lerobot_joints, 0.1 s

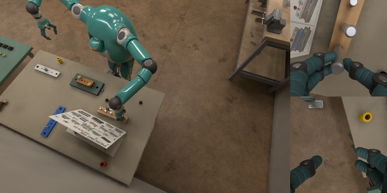R joints 68 116 -43 131 116 -87 39, 294 -372 1068, 1 0 -100, 100 0 1, 53, tips 0 -36 145, 12 34 146, -12 34 146. L joints 74 92 -66 83 -80 85 -143, 455 517 972, 0 0 -100, -88 -47 0, 9, tips 0 14 145, 12 -11 146, -12 -12 147. Torso joints 471. Base. Camera 579 846 1983, -31 -26 -92, -61 79 -2
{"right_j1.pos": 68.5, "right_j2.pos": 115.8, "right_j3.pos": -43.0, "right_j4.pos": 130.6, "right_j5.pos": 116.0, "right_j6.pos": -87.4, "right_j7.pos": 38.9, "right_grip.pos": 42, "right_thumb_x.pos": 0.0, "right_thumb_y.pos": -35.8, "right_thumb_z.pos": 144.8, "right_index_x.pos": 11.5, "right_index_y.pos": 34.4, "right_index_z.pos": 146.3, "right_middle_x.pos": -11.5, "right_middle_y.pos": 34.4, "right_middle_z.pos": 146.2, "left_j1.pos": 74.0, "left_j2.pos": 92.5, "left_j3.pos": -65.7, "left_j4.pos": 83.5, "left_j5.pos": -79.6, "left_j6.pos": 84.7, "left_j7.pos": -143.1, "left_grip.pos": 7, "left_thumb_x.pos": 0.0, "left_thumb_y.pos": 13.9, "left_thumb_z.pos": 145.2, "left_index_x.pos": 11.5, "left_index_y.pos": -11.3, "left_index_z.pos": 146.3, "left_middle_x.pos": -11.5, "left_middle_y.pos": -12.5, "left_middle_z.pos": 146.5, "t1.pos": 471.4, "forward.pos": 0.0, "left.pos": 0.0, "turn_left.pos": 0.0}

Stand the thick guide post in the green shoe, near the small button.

{"right_j1.pos": 68.4, "right_j2.pos": 115.8, "right_j3.pos": -43.1, "right_j4.pos": 130.6, "right_j5.pos": 116.0, "right_j6.pos": -87.3, "right_j7.pos": 38.9, "right_grip.pos": 42, "right_thumb_x.pos": 0.0, "right_thumb_y.pos": -35.7, "right_thumb_z.pos": 144.7, "right_index_x.pos": 11.5, "right_index_y.pos": 35.5, "right_index_z.pos": 146.3, "right_middle_x.pos": -11.5, "right_middle_y.pos": 35.5, "right_middle_z.pos": 146.2, "left_j1.pos": 74.3, "left_j2.pos": 92.6, "left_j3.pos": -65.5, "left_j4.pos": 83.4, "left_j5.pos": -79.5, "left_j6.pos": 85.3, "left_j7.pos": -143.1, "left_grip.pos": 0, "left_thumb_x.pos": 0.0, "left_thumb_y.pos": -4.7, "left_thumb_z.pos": 136.3, "left_index_x.pos": 11.5, "left_index_y.pos": 1.6, "left_index_z.pos": 140.3, "left_middle_x.pos": -11.5, "left_middle_y.pos": 2.7, "left_middle_z.pos": 140.2, "t1.pos": 471.5, "forward.pos": -0.1, "left.pos": 0.0, "turn_left.pos": 0.0}
